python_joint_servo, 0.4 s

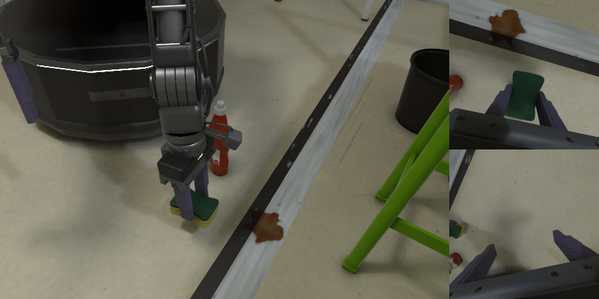R joints -24 43 -28 106 -2 35 4, 506 -178 294, 0 0 -100, 0 -100 0, 110. L joints -20 83 -26 78 5 23 61, 549 115 79, 6 7 -100, 76 -65 0, 46. Torso joints 45. Camera 959 48 603, -71 21 -68, 24 97 5
right.servo_j([-0.416, 0.758, -0.488, 1.842, -0.038, 0.619, 0.076])
right.gripper.move(0.110)
left.servo_j([-0.356, 1.457, -0.455, 1.358, 0.087, 0.406, 1.058])
left.gripper.move(0.046)
torso.move(0.045)

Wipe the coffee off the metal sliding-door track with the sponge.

left.servo_j([-0.138, 1.525, -0.467, 1.052, 0.076, 0.564, 0.973])
left.gripper.move(0.035)
